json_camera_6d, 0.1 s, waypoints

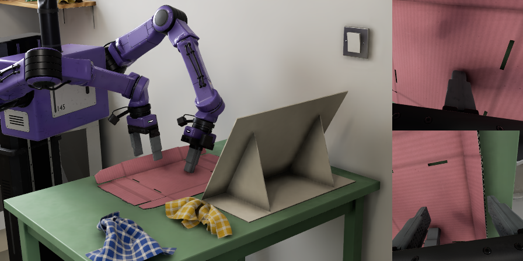R -148 71 1956, 15 96 25, -62 -10 78, 94. L -20 116 1965, -30 95 0, 74 23 64, 0. Base. Camera 685, -3 -96 -28
{"right": {"position": [-0.148, 0.071, 1.956], "rotation": [-0.767, 0.274, -0.580, -0.623, -0.100, 0.776], "gripper": 0.094}, "left": {"position": [-0.020, 0.116, 1.965], "rotation": [-0.607, -0.191, 0.772, 0.736, 0.232, 0.636], "gripper": 0.000}, "base": [0.000, 0.000, 0.000]}

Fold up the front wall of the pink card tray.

{"right": {"position": [-0.147, 0.079, 1.960], "rotation": [-0.770, 0.265, -0.581, -0.621, -0.101, 0.777], "gripper": 0.094}, "left": {"position": [-0.022, 0.126, 1.970], "rotation": [-0.608, -0.205, 0.767, 0.734, 0.226, 0.641], "gripper": 0.000}, "base": [0.000, 0.000, 0.000]}
